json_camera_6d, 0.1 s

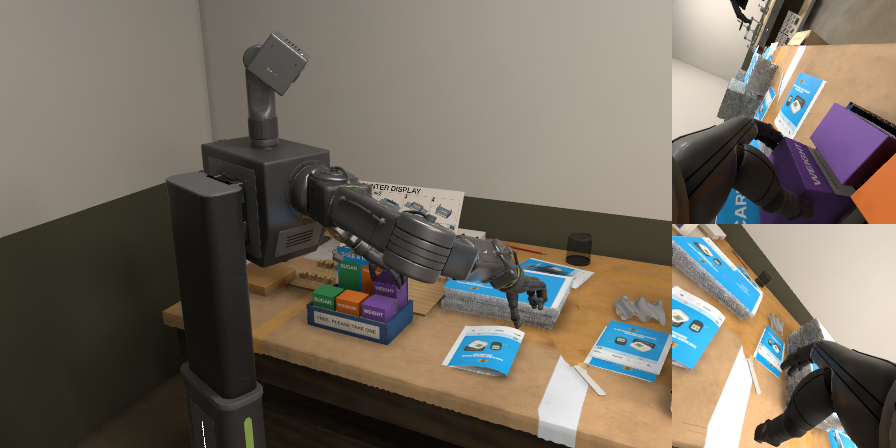R 408 192 1339, 28 91 31, 70 -41 58, 67, tips 13 -1 104, 20 79 105, 5 79 105, -8 34 55, -18 32 50. L 145 163 1757, 28 80 53, -84 -7 54, 66, tips 13 1 105, 20 -78 105, 6 -78 105, -8 -35 47, -18 -34 43. Base. Camera 1672, -3 -94 -33
{"right": {"position": [0.408, 0.192, 1.339], "rotation": [-0.659, -0.056, 0.750, 0.700, -0.412, 0.584], "gripper": 0.067, "thumb": [0.013, -0.001, 0.104], "index": [0.020, 0.079, 0.105], "middle": [0.005, 0.079, 0.105], "ring": [-0.008, 0.034, 0.055], "little": [-0.018, 0.032, 0.050]}, "left": {"position": [0.145, 0.163, 1.757], "rotation": [-0.467, 0.596, -0.653, -0.840, -0.069, 0.538], "gripper": 0.066, "thumb": [0.013, 0.001, 0.105], "index": [0.020, -0.078, 0.105], "middle": [0.006, -0.078, 0.105], "ring": [-0.008, -0.035, 0.047], "little": [-0.018, -0.034, 0.043]}, "base": [0.000, 0.000, 0.000]}

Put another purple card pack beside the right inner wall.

{"right": {"position": [0.408, 0.191, 1.338], "rotation": [-0.659, -0.055, 0.750, 0.699, -0.412, 0.584], "gripper": 0.067, "thumb": [0.013, 0.000, 0.104], "index": [0.020, 0.079, 0.105], "middle": [0.005, 0.079, 0.105], "ring": [-0.008, 0.034, 0.055], "little": [-0.018, 0.032, 0.050]}, "left": {"position": [0.145, 0.164, 1.758], "rotation": [-0.471, 0.577, -0.667, -0.841, -0.065, 0.538], "gripper": 0.051, "thumb": [0.013, -0.035, 0.101], "index": [0.019, -0.060, 0.105], "middle": [0.005, -0.059, 0.103], "ring": [-0.008, -0.035, 0.047], "little": [-0.018, -0.034, 0.043]}, "base": [0.000, 0.000, -0.001]}
